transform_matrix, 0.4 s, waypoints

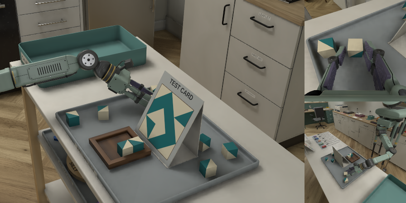R 931 193 42, 74 -42 -53, -50 -87 0, 44. Base. Camera 334 -933 828, 40 74 -53, 89 -46 4
matrix: 0.456 -0.501 0.735 0.931 -0.267 -0.865 -0.424 0.193 0.849 -0.003 -0.529 0.042; gripper: 0.044
base: 0.000 0.000 0.000

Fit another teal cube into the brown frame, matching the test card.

matrix: 0.454 -0.507 0.732 0.931 -0.272 -0.862 -0.428 0.193 0.848 -0.004 -0.529 0.041; gripper: 0.000
